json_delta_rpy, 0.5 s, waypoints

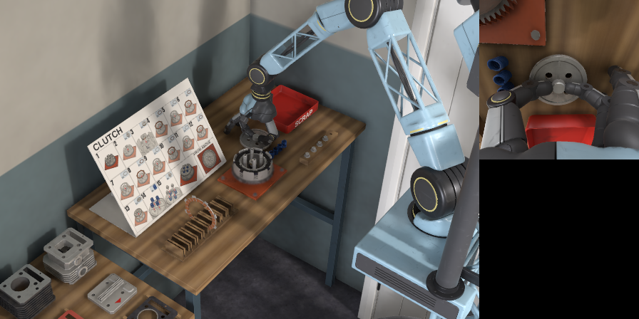R 754 -117 11, 8 1 -100, 100 3 8, 19, tips 0 -23 157, 30 97 176, 0 19 160, -30 94 176. Base. Camera -359 1367 1486, 48 -60 -65, -78 -63 1

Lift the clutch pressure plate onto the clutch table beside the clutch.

{"arm": {"position": {"x": 0.2, "y": 0.0, "z": 9.1}, "rotation": {"roll": 0.0, "pitch": 0.1, "yaw": 0.0}, "grip": 0.19, "thumb": {"thumb_x": 0.0, "thumb_y": -7.3, "thumb_z": 0.2}, "index": {"index_x": 0.0, "index_y": 7.0, "index_z": -3.0}, "middle": {"middle_x": 0.0, "middle_y": 7.3, "middle_z": -0.2}, "ring": {"ring_x": 0.0, "ring_y": 7.0, "ring_z": -3.0}}}
